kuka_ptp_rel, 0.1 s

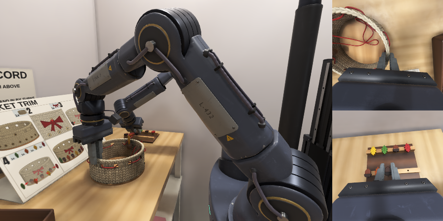R joints -18 52 -18 75 -53 74 -60, 571 -307 50, 0 -71 -71, -100 -1 0, 17. L joints -18 42 1 75 -21 71 12, 544 90 85, 0 0 -100, 25 97 0, 11. Torso joints 402. Base. Camera 213 520 347, 22 -95 -20, -97 -23 1

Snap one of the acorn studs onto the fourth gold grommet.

R: PTP_REL {A1 0.94, A2 -1.82, A3 1.71, A4 -0.49, A5 2.92, A6 0.52, A7 -1.66}
R: GRIP(0.0)
L: GRIP(0.0)
